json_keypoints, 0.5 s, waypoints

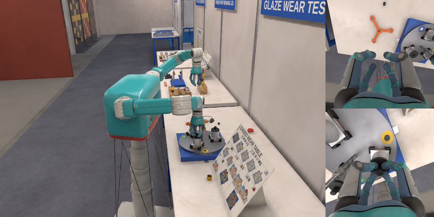R 395 -50 138, 0 0 -100, -85 -52 0, 17, tips 0 -15 121, 15 0 121, 0 15 121, -15 0 121. L 346 333 334, 0 1 -100, 95 -31 0, 28, tips 0 21 123, 20 0 123, 0 -21 123, -21 0 123. Base. Camera 547 -1454 897, -23 89 -38, 97 23 -4
{"right": {"points": [395.5, -49.1, 258.2, 411.2, -39.8, 138.2, 379.7, -59.2, 138.3], "thumb": [0.0, -15.3, 120.9], "index": [15.0, 0.0, 121.1], "middle": [0.0, 15.1, 121.0], "ring": [-15.2, 0.0, 121.0]}, "left": {"points": [345.5, 332.1, 453.8, 368.3, 325.6, 333.8, 322.8, 340.3, 333.9], "thumb": [0.0, 20.5, 123.2], "index": [20.5, 0.0, 123.0], "middle": [0.0, -20.8, 123.0], "ring": [-20.7, 0.0, 122.9]}, "base": [0.0, 0.0, 0.000]}

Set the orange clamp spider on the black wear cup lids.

{"right": {"points": [379.7, -137.9, 365.5, 398.9, -126.5, 245.4, 360.3, -150.3, 245.6], "thumb": [0.0, -20.2, 123.2], "index": [20.3, 0.0, 122.9], "middle": [0.0, 19.6, 123.0], "ring": [-20.2, 0.0, 123.0]}, "left": {"points": [381.2, 366.5, 322.5, 414.3, 365.4, 202.3, 347.2, 369.6, 202.6], "thumb": [0.0, 30.4, 123.2], "index": [30.4, 0.0, 123.0], "middle": [0.0, -30.5, 123.0], "ring": [-30.6, 0.0, 122.9]}}
